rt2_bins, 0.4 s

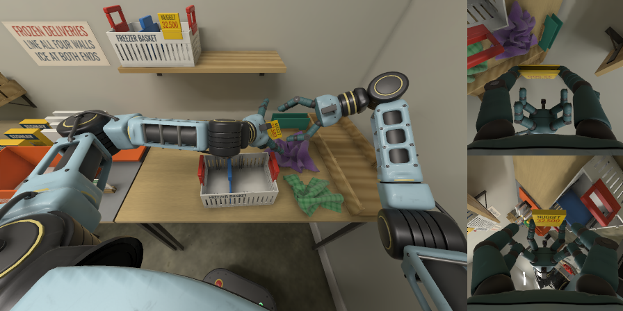R 550 8 278, -12 84 -53, -53 -50 -68, 77, tips 19 -47 131, 19 47 131, -19 46 131, -19 -46 131. L 532 60 258, 85 -31 -44, 53 51 67, 54, tips 19 26 138, 19 -44 136, -19 -81 124, -19 80 124. Base. Head 20 48. Camera 128 28 566, 62 23 -75, 35 -94 0

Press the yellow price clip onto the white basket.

0 128 143 113 132 136 132 81 128 126 128 128 131 128 128 131 128 128 125 128 128 128 128 128 128 128 167 128 128 128 128 128 128 128 128 128 128 128 128 128 128 128 128 128
